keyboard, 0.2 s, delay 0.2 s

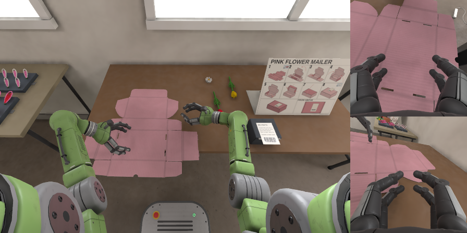R 56 644 472, -85 33 41, 33 -28 90, 20, tips 18 -18 147, 18 18 147, -18 18 146, -18 -18 147. L -233 655 322, 67 74 8, 15 -3 -99, 100, tips 18 58 146, 18 -58 146, -18 -58 147, -18 58 146. Base. Head 0 55. Camera 1467, 0 82 57, 100 0 0

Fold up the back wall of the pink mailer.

R> d3 r1 w7 i4 q4 j4 L> d2 f19 s1 e1 x1
